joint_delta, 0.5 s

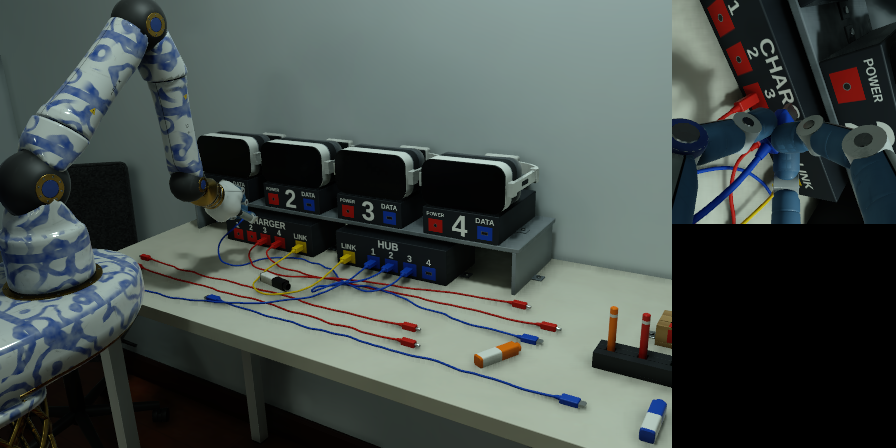R joints 4 41 5 132 -15 -51 59, 592 57 119, 83 22 -52, 47 -77 43, 5, tips 0 -14 145, 0 0 138, -14 10 146. Torso joints 574. Base. Camera -526 -1036 612, 76 56 -33, 58 -81 -6

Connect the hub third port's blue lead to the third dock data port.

R659500454462261508586495t500505498i507504505m504491497 B500500500
